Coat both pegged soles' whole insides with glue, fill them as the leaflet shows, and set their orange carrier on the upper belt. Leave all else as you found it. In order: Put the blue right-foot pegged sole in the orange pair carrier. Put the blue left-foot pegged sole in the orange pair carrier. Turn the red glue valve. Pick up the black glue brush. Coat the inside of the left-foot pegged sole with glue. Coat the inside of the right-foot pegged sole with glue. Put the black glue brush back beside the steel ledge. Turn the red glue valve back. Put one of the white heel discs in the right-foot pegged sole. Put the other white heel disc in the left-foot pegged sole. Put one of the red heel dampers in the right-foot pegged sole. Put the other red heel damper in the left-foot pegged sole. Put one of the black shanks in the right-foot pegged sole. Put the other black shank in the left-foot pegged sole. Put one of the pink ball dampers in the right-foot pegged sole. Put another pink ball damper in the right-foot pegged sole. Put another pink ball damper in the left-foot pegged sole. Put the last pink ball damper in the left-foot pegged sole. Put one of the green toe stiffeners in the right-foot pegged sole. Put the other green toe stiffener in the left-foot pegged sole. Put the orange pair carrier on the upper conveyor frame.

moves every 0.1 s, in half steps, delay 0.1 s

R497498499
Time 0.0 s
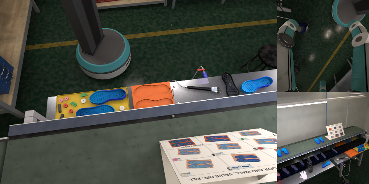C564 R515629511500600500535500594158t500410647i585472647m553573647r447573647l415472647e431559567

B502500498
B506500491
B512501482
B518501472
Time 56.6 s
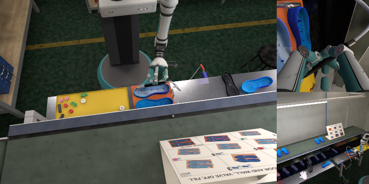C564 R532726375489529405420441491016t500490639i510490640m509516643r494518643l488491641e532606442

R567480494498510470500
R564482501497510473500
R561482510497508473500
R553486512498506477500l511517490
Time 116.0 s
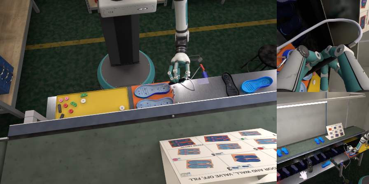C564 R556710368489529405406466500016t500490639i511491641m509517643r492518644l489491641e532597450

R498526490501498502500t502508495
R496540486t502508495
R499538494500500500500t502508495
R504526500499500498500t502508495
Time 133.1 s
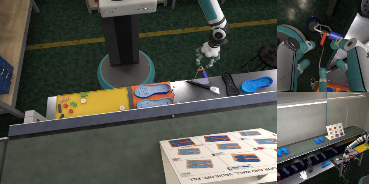C564 R605733418500600500454500411064t500460647i538487647m523532647r477533647l461487647e539602456

R498498501
Ri501500500m501501500
Rt500493502i510497502m505506502r496506502l490497502
Rt500479504i535489503m514519504r486519504l472491503
Rt500464503i553483495m523531502r480528502l444482494
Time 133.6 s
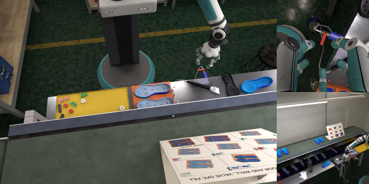C564 R605734417500600500454500411082t500451649i551483650m529540649r471540650l450484649e539602456

Rt500462498i554482486m523531498r476533497l440481483
Ri540487481m516522496l456486480
Rt500486496
Rt500493498i511496491l492497493
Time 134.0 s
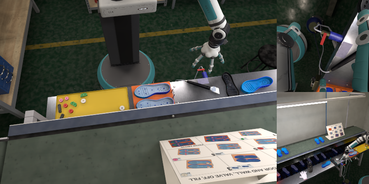C564 R605734417500600500454500411158t500413647i607465634m552571648r448571647l390464632e539602456

Rl497499497
R494496501t500504500m500500499r500499499
R469492498500502500500t500513500i501500499m497497499r503496500
R436488493500504500500t500513500m495494499r504494500
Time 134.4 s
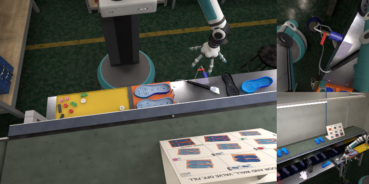C564 R603733417500600500454500411156t500416647i612463629m552571647r449570647l390464631e538601455

R403482488500506500500t500510500m494493500r506492500
R382478484500508500500t500507500m494492500r506492500
R370476483500510500500m494492500r506492500
R368476483501510502500t500504500m494491500r506492500
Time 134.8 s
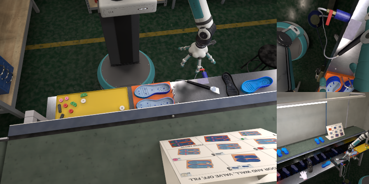C564 R579729414501600500449500414132t500427647i613463629m544561647r456560647l390464632e526588454

R370478483501508502500t500504500m494491500r506491500
R372478482499508503500t500506500m494491500r507491500
R371476485499510503500t500507500m493491500r507491500
R369476485500510500500t500507500m493491500r507491500
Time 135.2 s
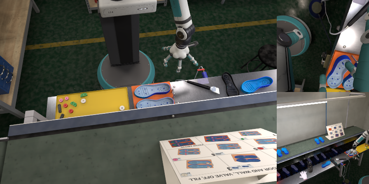C564 R555725410500600500444500417113t500433647i613463629m537551647r463551647l390464631e515581453

R370476483500508500500t500507500m493491500r507491500
R370478483499508503500t500508500m493491500r507490500
R370478483499508503500t500508500m493490500r507490500
R370478483501508502500t500508500m493490500r507490500
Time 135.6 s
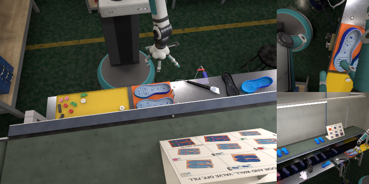C564 R527721406501600500438500421088t500442647i613463629m529540647r472540647l390464631e500573453

R370476483501510502500t500509500m493490500r507491500
R370476483499510503500t500510500m493491500r506491500
R370476483499508503500t500511500m494491500r506491500
R370478483501508502500t500511500m497495500r503495500
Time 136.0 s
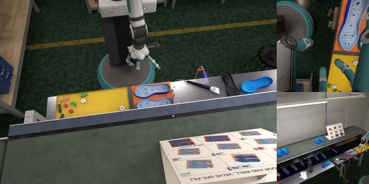C564 R496715402501600500433500426058t500456647i613463629m520528647r480527647l390464631e482567456

R370478483501508502500t500511500m497495500r503495500
R369476481499510503500t500511500r502497500
R369476481499510503500t500502499m498498499r502498499
R369478481501508502500t500509496i497501503m494492496r506492496l499500499
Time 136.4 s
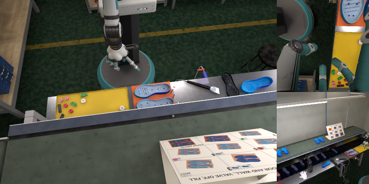C564 R469711398501600500428501431043t500468647i613463629m517523647r483523647l390464631e471565458

R369478481501508502500t500503500i501500500m499499500r501499500l498499498
R369476481499510503500r499501501
R369476481499510503500t500497501i501500499m501502501r499502501l497499497
R372478482501508502500t500501501m501501501r499502501
